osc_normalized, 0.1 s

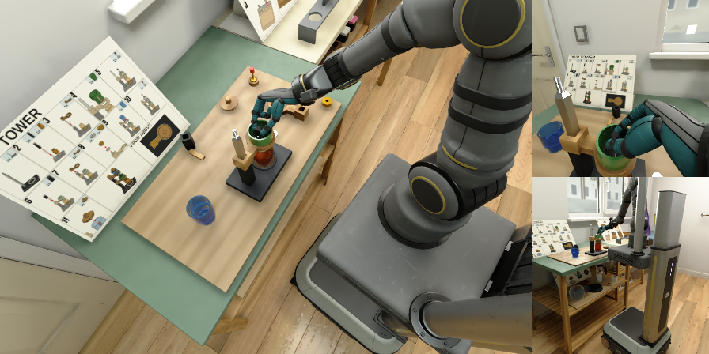R 431 53 931, 0 71 -70, 100 0 0, 4, tips 14 27 105, 13 51 105, 5 38 53. Base. Camera 137 320 1486, 33 -29 -90, -77 -64 -8

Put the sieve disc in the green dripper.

[-0.002, 0.003, 0.024, 0.000, 0.000, 0.000, 0.83, -0.002, -0.006, 0.001, 0.000, 0.000, 0.000, 0.000, 0.000, 0.000, 0.000, 0.000, 0.000]
